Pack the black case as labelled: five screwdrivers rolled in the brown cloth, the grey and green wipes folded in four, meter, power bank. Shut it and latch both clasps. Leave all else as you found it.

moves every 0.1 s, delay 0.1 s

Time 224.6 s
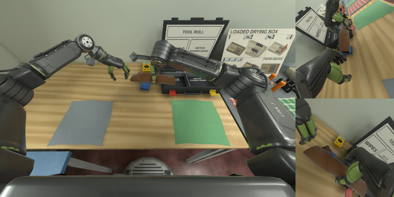C552 R512595363500600505500495600037t517500624i522552626m504551626r487549622l472569609e585561309 L465602363500600500403500474049t515485625i521421626m504421625r487420621l472418609e402558296 E500552

hold
hold
hold
R504499501
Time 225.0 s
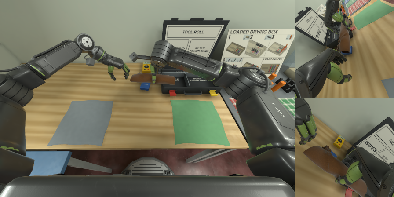C552 R513595363500600505500495600037t517500624i522552626m504551626r487549622l472569609e585561309 L465602363500600500403500474049t515485625i521421626m504421625r487420621l472418609e402558296 E500552

R508499502
R514499504501500500500
R518499505
R522500507501499500500
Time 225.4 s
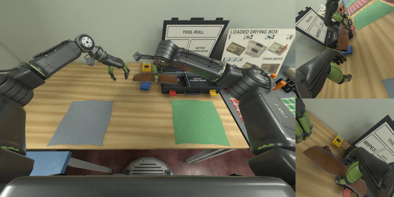C552 R517595364500600506500494600037t517500624i522552626m504551626r487549622l472569609e587561308 L465602363500600500403500474049t515485625i521421626m504421625r487420621l472418609e402558296 E500552

R525500508502499500500
R526500509
R526500509502500500500
R526500509502499500500
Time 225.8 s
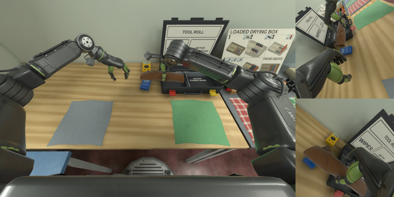C552 R527596369500600508499492600037t517500624i522552626m504551626r487549622l472569609e594562305 L465602363500600500403500474049t515485625i521421626m504421625r487420621l472418609e402558296 E500552

R525500508502499500500
R525500508e514498492
R525500509502500500500e515497491
R526499509
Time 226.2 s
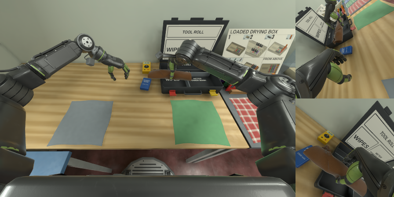C552 R538597373500599511498489599037t517500624i522552626m504551626r487549622l472569609e602563301 L465602363500600500403500474049t515485625i521421626m504421625r487420621l472418609e402558296 E500552

R526499509502500500500
R525500509502499500500
R525500509
R525500509502500500500
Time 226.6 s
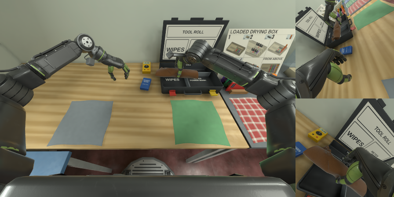C552 R549597378500599514497486599037t517500624i522552626m504551626r487549622l472569609e608563297 L465602363500600500403500474049t515485625i521421626m504421625r487420621l472418609e402558296 E500552

R525500508
R525500509502499500500
R524501510502499500500
R524503510503500500500
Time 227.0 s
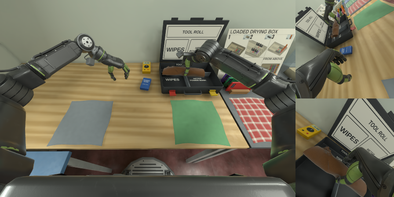C552 R560598383500599516496484599037t517500624i522552626m504551626r487549622l472569609e612563294 L465602363500600500403500474049t515485625i521421626m504421625r487420621l472418609e402558296 E500552

R521506511504500500500
R518509513505500500500
R515512515505500500500
R511512518504500500500e495505503
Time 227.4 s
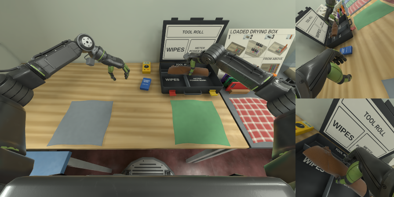C552 R569601389499598522496478597037t517500624i522552626m504551626r487549622l472569609e614565291 L465602363500600500403500474049t515485625i521421626m504421625r487420621l472418609e402558296 E500552

R507509521503500500500e489502510
R504505522502500500500e486501512
R501503521
R500501517
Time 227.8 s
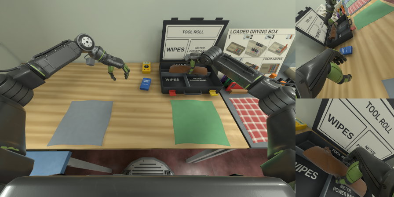C552 R572606399499597525496475597037t517500624i522552626m504551626r487549622l472569609e610567294 L465602363500600500403500474049t515485625i521421626m504421625r487420621l472418609e402558296 E500552

R500500511
R500499505
hold
hold
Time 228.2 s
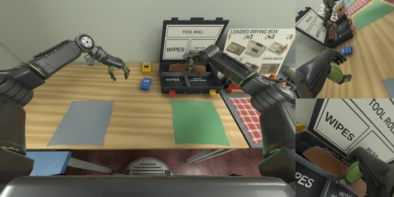C552 R572606404499597526496474597037t517500624i522552626m504551626r487549622l472569609e606567298 L465602363500600500403500474049t515485625i521421626m504421625r487420621l472418609e402558296 E500552

hold
R500499499
R500499502502499500500
R499500504503498500500
R499500505503498500500
R499500505502498500500
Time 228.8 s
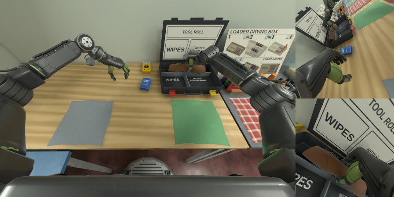C552 R572607405499596528495472596037t517500624i522552626m504551626r487549622l472569609e605568298 L465602363500600500403500474049t515485625i521421626m504421625r487420621l472418609e402558296 E500552

R499501504502498500500
R499502504
R499503503501499500500
R499504502
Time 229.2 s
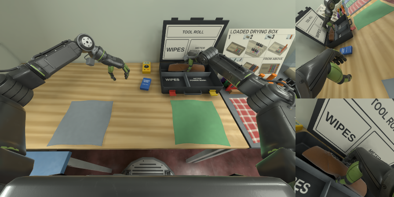C552 R571608408498595530492470595037t517500624i522552626m504551626r487549622l472569609e604568299 L465602363500600500403500474049t515485625i521421626m504421625r487420621l472418609e402558296 E500552

R500502500
hold
hold
hold
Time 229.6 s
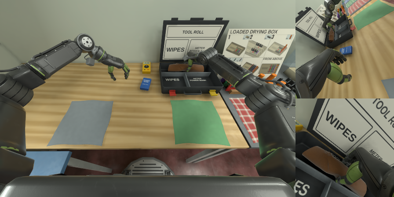C552 R571609409497595531492469595037t517500624i522552626m504551626r487549622l472569609e603569299 L465601363500600500403500474049t515485625i521421626m504421625r487420621l472418609e402558296 E500552

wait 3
R500500499
R500499499t499523500
R500499498i499497498m500500498r500504500l500501500
Rt499520500i501512500m500515500r498516501l500506500
R500499497t499518500i500517500m500521500r499524500
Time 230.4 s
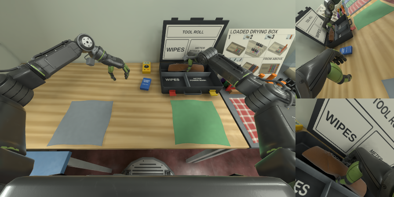C552 R571609408498595530492469595037t516500624i522553626m504551626r487549622l472569609e603569299 L465602363500600500403500474049t515485625i521421626m504421625r487420621l472418609e402558296 E500552

R500498496t499515499i500518499m501516498r500522499l500506500
R500496495t499508499i499518498m501519498l500507500
R500496496t499505500i498508499m501515499r502505499l501502500
R499497496t500495500i499508500m500520499r501508500l501506500
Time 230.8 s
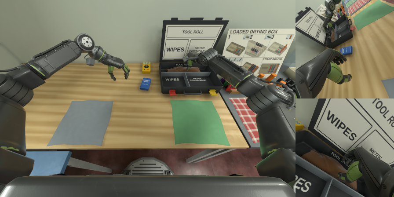C552 R571609407498595531492469595039t515518624i522574625m504569624r486574622l472577609e604569298 L465601363500600500403500474049t515485625i521421626m504421625r487420621l472418609e402558296 E500552

R499495497i499503501m500518499r501506500l501505500
R499496498t500494500m500515498
Rm500511499
hold
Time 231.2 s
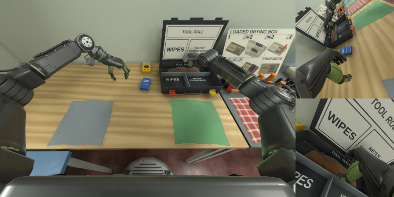C552 R571609405498595531492469595054t515513624i521582626m505583623r487581622l472583609e606570297 L465601363500600500403500474049t515485625i521421626m504421625r487420621l472418609e402558296 E500552

Rm500508501
hold
Rm499507502
Rt500505500i500495500m499501502r500495500l500496500
R500496500m500497501
Rt500505500i500495499m500496500r500495500l500496500
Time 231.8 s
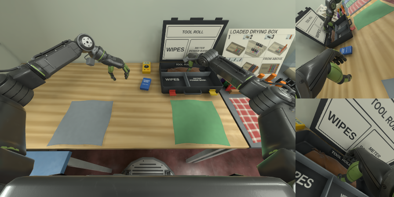C552 R571609405498595531492469595055t515513624i521581626m504584625r488581622l473583609e606569297 L465602363500600500403500474049t515485625i521421626m504421625r487420621l472418609e402558296 E500552

R501495499t500503500m500495500l500497500
R500493498i500498500m500495500
R500494497m500495500
Rt500503500i500498500m499500500
